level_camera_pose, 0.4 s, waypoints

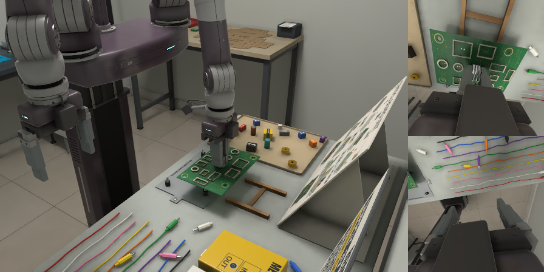R -264 362 559, 0 100 1, -57 1 -82, 94. L 30 523 792, 1 100 -1, -57 0 -82, 19. Base. Camera 606, -1 50 87, 100 2 0
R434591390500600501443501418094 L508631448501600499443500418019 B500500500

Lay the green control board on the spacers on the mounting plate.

R434591390500600500443500418094 L500635453500600500443500418000 B501500500
